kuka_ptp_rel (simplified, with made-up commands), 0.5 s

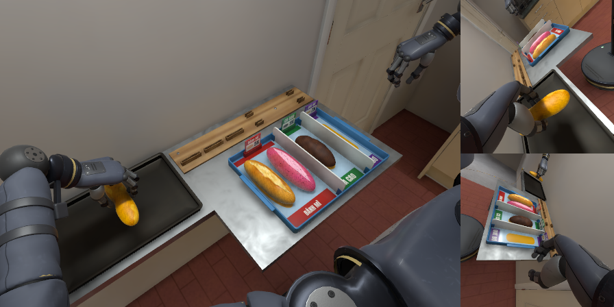R joints 95 84 -73 97 123 -88 -49, 432 -402 186, 0 0 -100, 38 93 0, 24, tips 15 27 124, 24 66 126, 7 66 125, -10 40 65, -21 39 59. L joints 91 73 -81 77 124 -88 -79, 503 428 117, 7 1 -100, -10 99 0, 36, tips 16 -21 125, 21 -72 126, 4 -72 125, -10 -40 66, -21 -39 60. Torso joints 646. Base. Camera 57 349 672, 59 -29 -75, -48 -88 -4

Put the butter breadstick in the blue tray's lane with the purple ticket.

L: PTP_REL {A1 -0.99, A2 -0.10, A3 2.60, A4 19.93, A5 -2.52, A6 9.40, A7 17.85}
L: GRIP(34.1)
